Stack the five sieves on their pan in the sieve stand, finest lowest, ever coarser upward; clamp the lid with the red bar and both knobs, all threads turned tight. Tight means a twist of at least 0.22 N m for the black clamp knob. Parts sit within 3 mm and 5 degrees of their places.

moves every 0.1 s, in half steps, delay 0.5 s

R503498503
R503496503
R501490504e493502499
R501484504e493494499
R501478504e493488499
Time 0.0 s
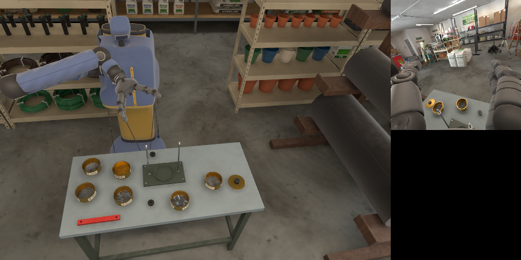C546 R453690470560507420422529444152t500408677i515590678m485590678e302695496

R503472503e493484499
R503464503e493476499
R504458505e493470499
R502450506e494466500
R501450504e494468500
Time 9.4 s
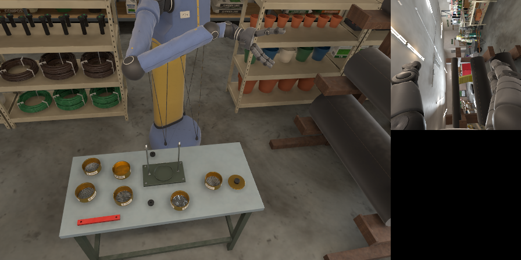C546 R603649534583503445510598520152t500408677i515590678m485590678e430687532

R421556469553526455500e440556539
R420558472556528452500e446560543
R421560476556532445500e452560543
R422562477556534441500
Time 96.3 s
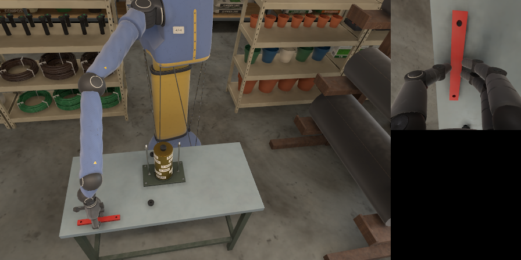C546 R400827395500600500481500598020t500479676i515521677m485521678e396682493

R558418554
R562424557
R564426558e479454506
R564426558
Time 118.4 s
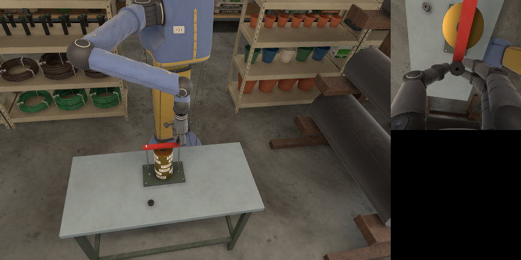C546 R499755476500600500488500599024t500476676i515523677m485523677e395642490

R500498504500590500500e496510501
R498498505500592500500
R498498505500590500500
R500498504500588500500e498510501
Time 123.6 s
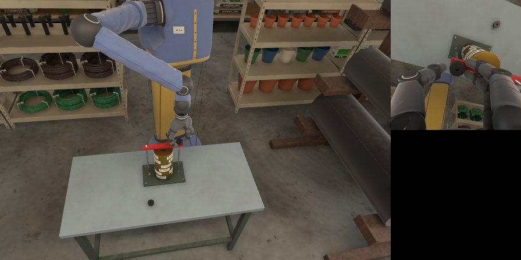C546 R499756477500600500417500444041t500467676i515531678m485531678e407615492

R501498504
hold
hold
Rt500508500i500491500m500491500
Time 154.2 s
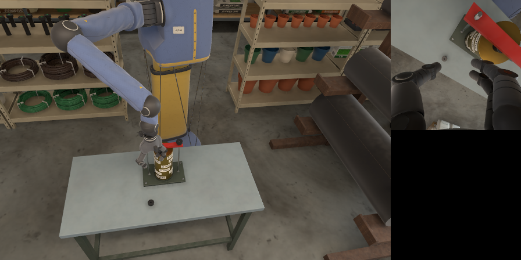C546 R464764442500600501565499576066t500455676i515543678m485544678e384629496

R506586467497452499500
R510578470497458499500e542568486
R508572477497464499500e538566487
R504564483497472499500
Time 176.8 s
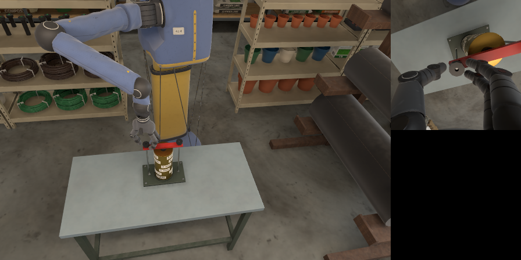C546 R455756469500600500600500500042t500467676i515531678m485531678e361633508

R503496501500406500500
R505498502500406500500e504494499
R505498502500406500500
R503496503500404500500e504492499
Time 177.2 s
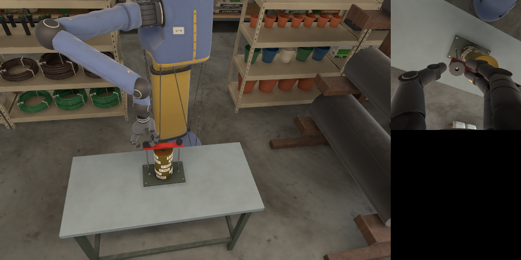C546 R455756468500600500577500564042t500467676i515531678m485531678e362631507

R503496503499406498500
R503496503499406498500e504488500
R503496503500406500500
R504496505500406500500
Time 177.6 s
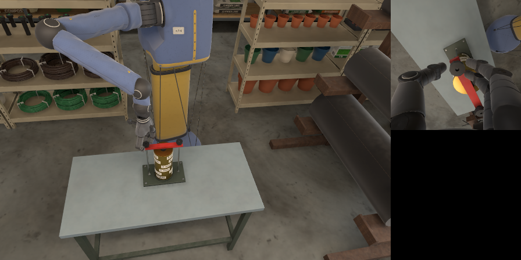C546 R455756468500600500516500599042t500467676i515531678m485531678e363630507

R504498505500406500500e506488500
R504498505500406500500
R504496505500406500500
R502496506500404500500e503486501
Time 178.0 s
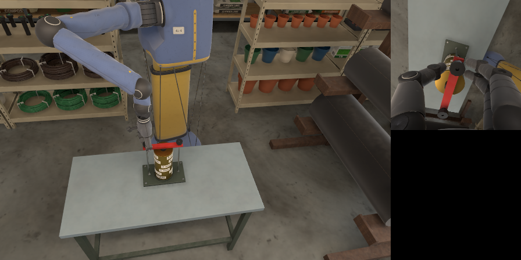C546 R456756468500600500446500584042t500467676i515531678m485531678e365627507

R500496506500404500500
R500496506502406499500
R500496506502406499500e503488501
R502496506499406498500
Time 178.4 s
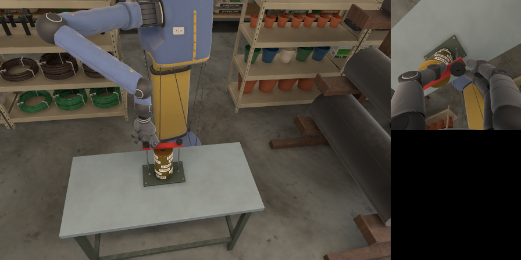C546 R456756468500600500404500527042t500467676i515531678m485531678e366624507

R502496506499406498500
R500498504500430500500e506488500
R499498503500470500500
hold
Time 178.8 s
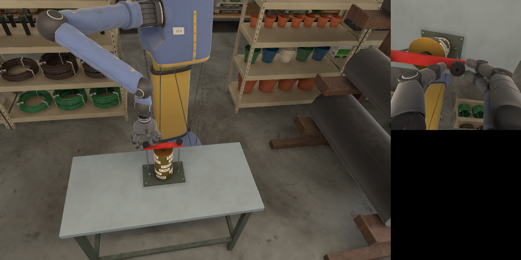C546 R456756469500600501410500456042t500467676i515531678m485531678e367620507

hold
R501496504m500499500
Rt500509500i500492500m500491500e495516498
R501496504500504500500t500512500i500489500m500488500e491522499
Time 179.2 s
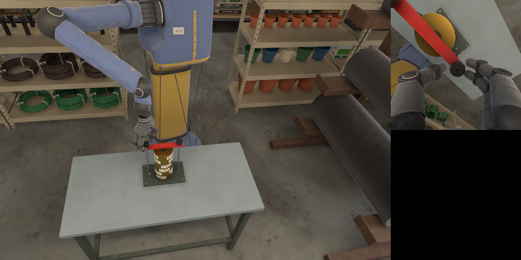C546 R456756469500600500449500414042t500467676i515531678m485531678e369617507

R501498502500510500500t500512500i500489500m500488500e491524499
R501498504500518500500t500503500i500497500m500499499e491524499
R503498503498548501500t500507496i500497498m500492496
R503498503498578501500t500517493i500490496m500485494
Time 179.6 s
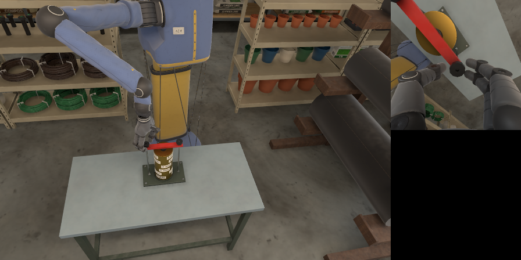C546 R456756469500600500449500414038t500469676i515530678m485529678e368618507

R503496501500592500500t500523489i500484493m500479492
R503496501500596500500i500485494
R501496502500594500500t500523490i500484494m500477492e497514499
R501494502500594500500t500522491i500484495
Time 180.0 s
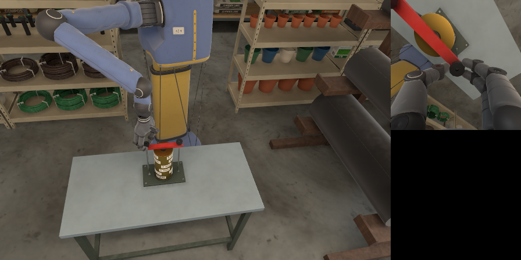C546 R456756469500600500433500426026t500476677i515523678m485526678e366622507

R501494504500594500500
R501494504500594500500e496516500
R501494504500594500500
R501494504500594500500
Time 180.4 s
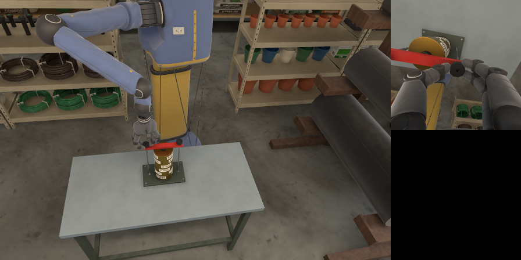C546 R456756468500600500401500488023t500478675i515522677m485525678e365626507

R501494504500594500500e496512501
R501494504501594502500
R501494504501592502500
R501494504498590501500e494514500
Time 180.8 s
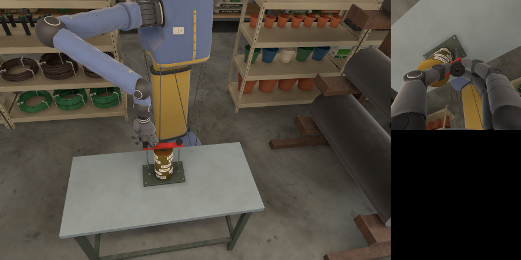C546 R456756468500600500417500556023t500478676i515521677m485525678e363629507

R501494504498590501500e498498501
R501494504500590500500
R503494503500592500500e494510502
R503494503500596500500
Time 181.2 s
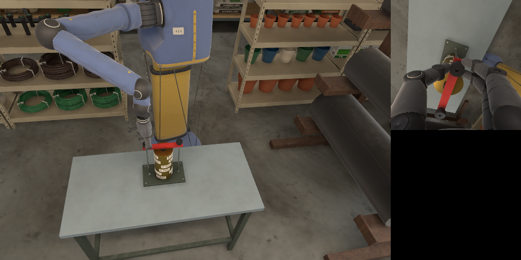C546 R455756468500600501474499597023t500477676i515521677m485525678e362632507

R503494503498596501500e496510501
R503494503498594501500
R503494503500594500500
R503494503500594500500e494514500
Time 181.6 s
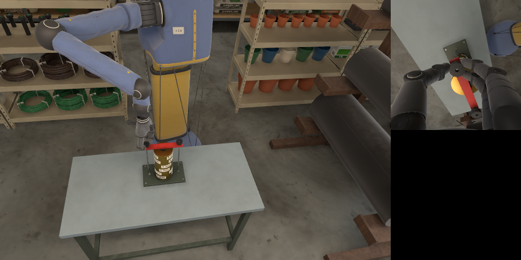C546 R455756468500600500542500591023t500477676i515521677m485525678e362632507

R503494503498594501500
R503494503498596501500e496508501
R503494503500596500500
R503494503500594500500e496510501
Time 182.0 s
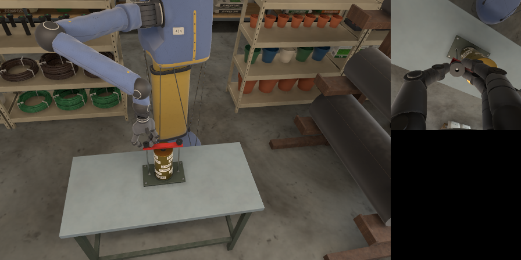C546 R455756469500600501592500540023t500477676i515521677m485524678e361635508

R503494503498594501500
R503494503498594501500
R503494503500594500500e498508501
R503494501500594500500
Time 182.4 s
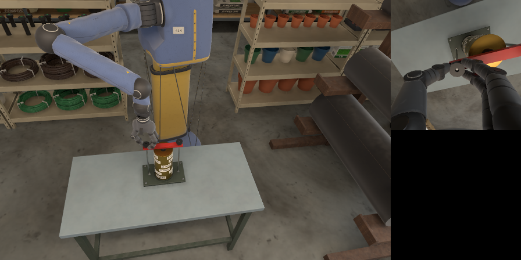C546 R455756469500600500595500469023t500477676i515521677m485524678e360637508

R503494501500594500500
R501494504500570500500e498506501
R501494504500530500500
hold
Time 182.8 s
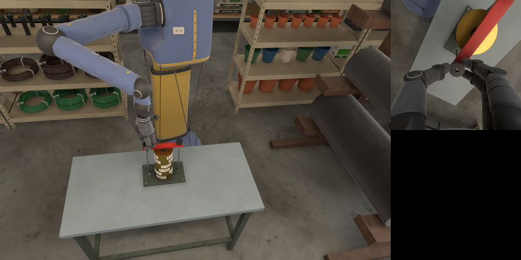C546 R455756470500600500551500414023t500477676i515521677m485524678e360639508

hold
Rt500515495i500491497m500486496
R499494503501496502500t500504499i500497499m500496499e504488499
R499494503501490502500t500499500i500501500m500501500e506482498
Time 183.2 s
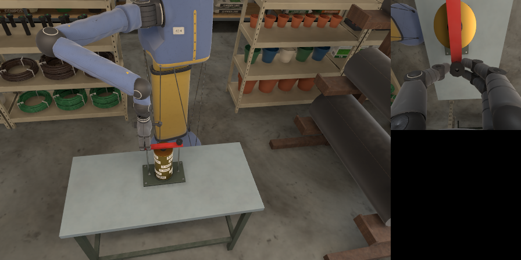C546 R456756469501600500504500400023t500477676i515521677m485524678e359640508

R500494504500482500500t500498500i500502500m500502500e504482500
R500496504500452500500t500497500i500503500m500503500
R499496503500420500500t500496500i500504500m500504500e500492500
R498496501500406500500t500493500i500506500m500505500
R499496503500406500500t500495500i500507500m500503500e503488501
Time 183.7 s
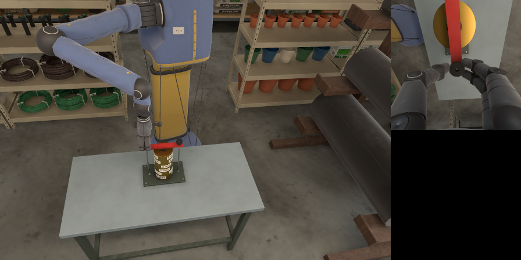C546 R456756469500600501507501400026t500476677i515522678m485525678e360638507

R499498503500406500500i500504500
R500494500499406498500
R501496502500404500500e500492500
R501498502500408500500
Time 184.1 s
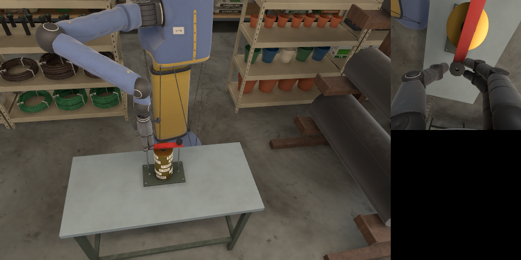C546 R455756469500600500555500417035t500471677i515527678m485530678e361635508

R503496501500412500500e504492499
R500498500500412500500
R502496499500410500500
R503496501500406500500
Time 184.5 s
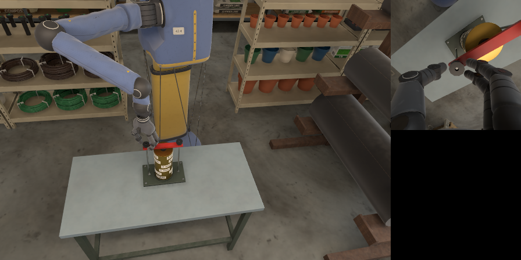C546 R455756469500600500597500475041t500468677i515531678m485531678e361633508

R503496501500406500500
R503496501500406500500
R503496503500406500500e504492499
R505498502500406500500
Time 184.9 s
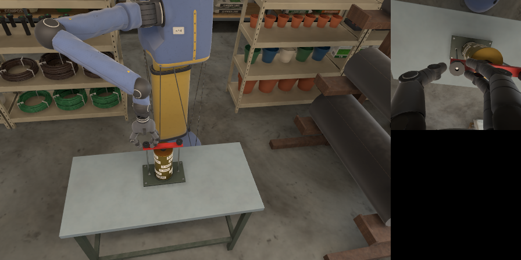C546 R455756468500600500591500542041t500468677i515531678m485531678e362631508

R505498502499406498500e506488500
R503496503499406498500
R501494504500406500500
R503496503500406500500e507490497
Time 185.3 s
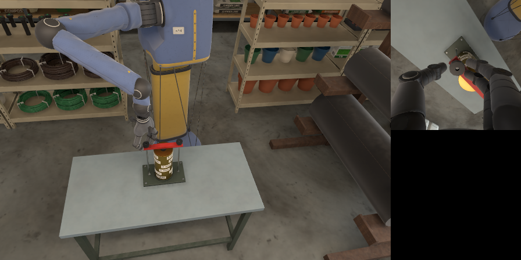C546 R455756468500600500540500591041t500468677i515531678m485531678e363629507

R505498502500406500500
R506496504500406500500e506484500
R504496505500406500500
R502496506499406498500
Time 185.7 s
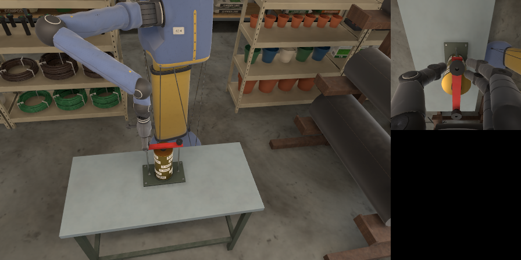C546 R456756468500600500470500595041t500468677i515531678m485531678e364627507

R502496506499406498500e503488501
R500498506500406500500
R502496506500406500500
R502498506500406500500e506488500
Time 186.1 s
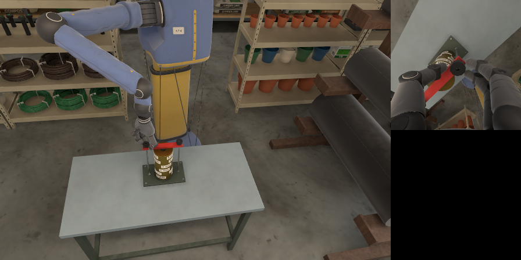C546 R456756468500600500414500551041t500468677i515531678m485531678e367623507

R502496506500406500500
R500496506500406500500e507484501
R500496504500406500500
R500496504500430500500
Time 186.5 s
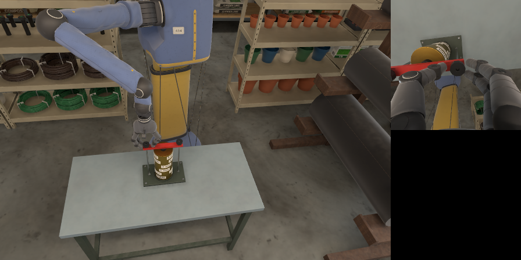C546 R456756469500600500402500481041t500468677i515531678m485531678e367620507

R501498504500470500500
R501498502500494500500
hold
R501496504t500501500m500498500
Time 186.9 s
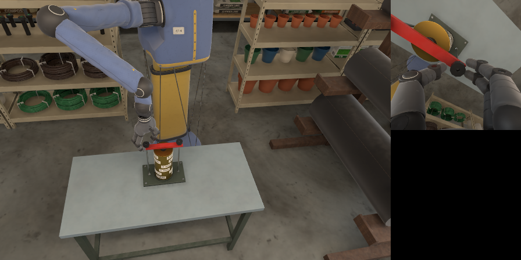C546 R456756469500600500439500421041t500468677i515531678m485531678e370616507

R501496504500502500500t500509500i500491500m500490500
R501496504500504500500t500512500i500489500m500487500e491516499
R501496504500506500500t500512500i500488500m500487500e487526499
R501498504500510500500t500501500i500494500m500497499e487528499
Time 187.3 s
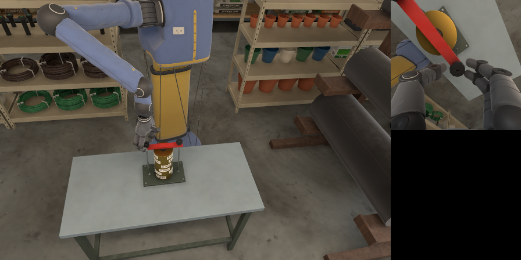C546 R456756469500600500450500413041t500468677i515531678m485531678e370616507

R501498504500536500500t500509496i500494498m500490496
R501500504500570500500t500519491i500488494m500483492
R503498503500588500500t500526488i500484493m500478491
R503496503500594500500e496516500
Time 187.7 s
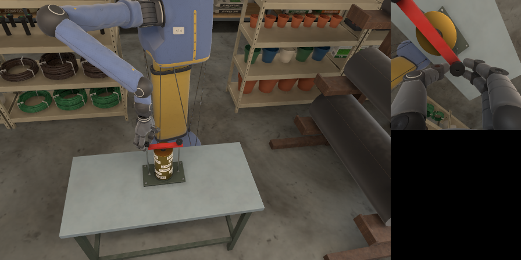C546 R456756469500600500448500415026t500476678i515524679m485525680e368618507

R501496504501596502500i500483494m500477492
R501496504501596502500
R501496504500596500500t500524490e492516501
R500496504498596501500
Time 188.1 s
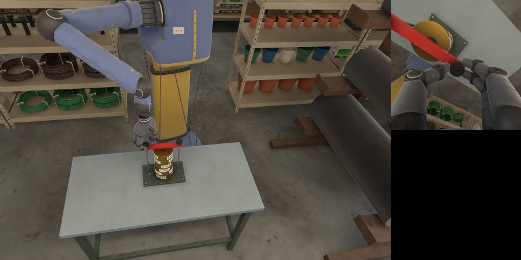C546 R456756469500600500416500446024t500477676i515522677m485525678e366622507

R501496504498594501500
R501496504500594500500e492516501
R502494506500596500500
R502494506500596500500
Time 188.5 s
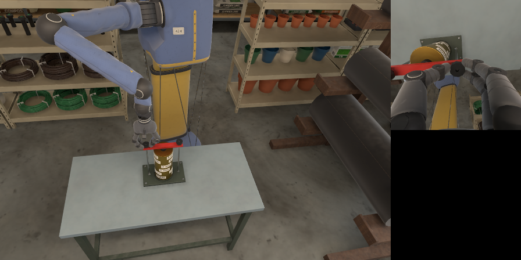C546 R456756468500600500401500515023t500478676i515522677m485525679e365625507

R502496506500596500500e492516501
R502494506500596500500
R502494506498596501500
R504494505498594501500e494516500
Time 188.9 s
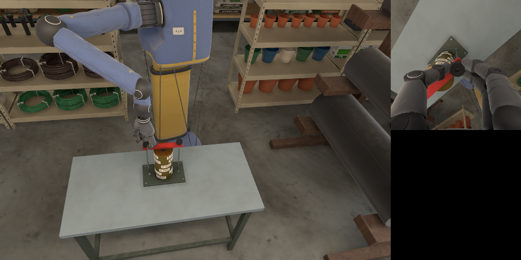C546 R455756468500600500436500577023t500477676i515522677m485524679e364628507

R504494505500594500500e498506501
R504494505500594500500e500500500
R504494505500590500500e498504501
R503496503500590500500
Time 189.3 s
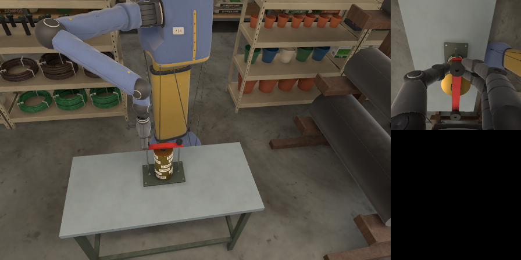C546 R455756468500600500503500600023t500477676i515522677m485524679e362631507

R503494503500592500500e494512502
R503494503498594501500
R505494502498596501500e496508501
R503494503500596500500
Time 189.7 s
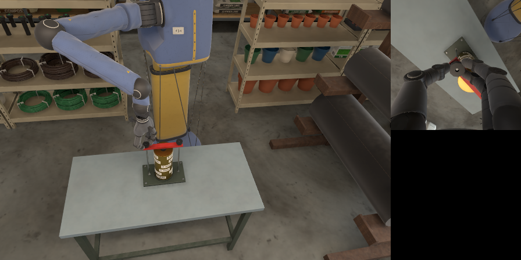C546 R454756469500600500566500575023t500477676i515522677m485524678e362632508

R503494503500596500500
R503494503500596500500e496510501
R503494501498594501500
R503494501498596501500
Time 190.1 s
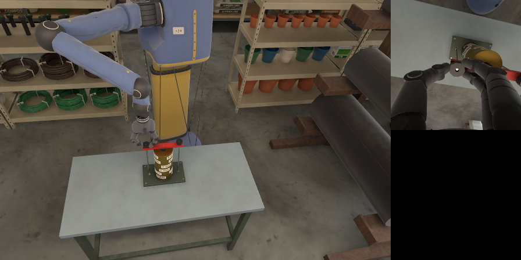C546 R455756469500600500599500513023t500477676i515522677m485524678e361634508

R503494501500596500500e497514499
R503494501500596500500
R503494501501596502500e499510498
R501494502501584502500
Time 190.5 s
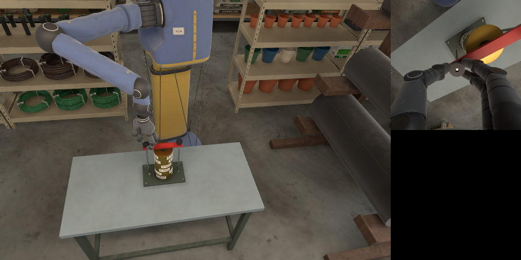C546 R455756470500600500583500444023t500477676i515522677m485524679e360636508

R501494502498548501500
hold
R499494503500502500500
hold
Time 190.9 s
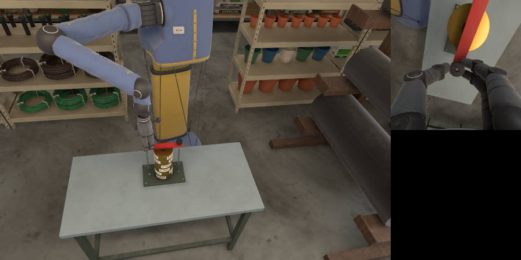C546 R456756470500600501525500403023t500477676i515522677m485524679e360639508

hold
R499494503500498500500t500516494i500490497m500485495
R499494503500496500500t500504499i500498499m500496499
R499494503500492500500t500499500i500501500m500501500
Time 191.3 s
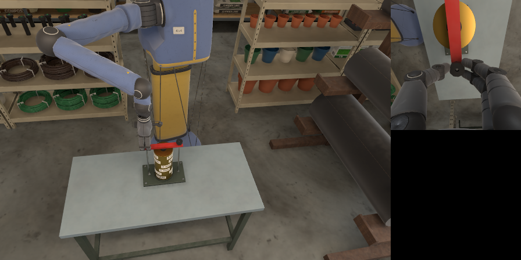C546 R456756470500600500504500400023t500477676i515521677m485524679e360639508

R499494503500482500500t500498500i500502500m500502500e503492501
R499496503500452500500t500497500i500503500m500503500
R499494503500420500500t500496500i500505500m500505500
R499496503500406500500t500494500i500507500m500505500e502492499
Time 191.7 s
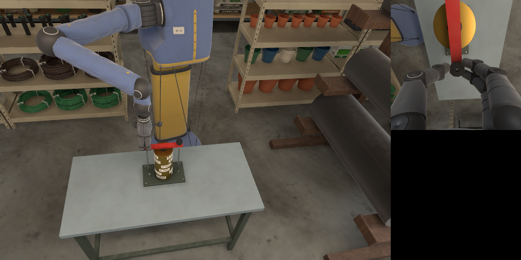C546 R456756469500600500506500400025t500476677i515522678m485524679e360640508

R499498503500406500500i500505500
R501496502498406501500m500502499
R501498502500406500500e502492499
R501496502500404500500
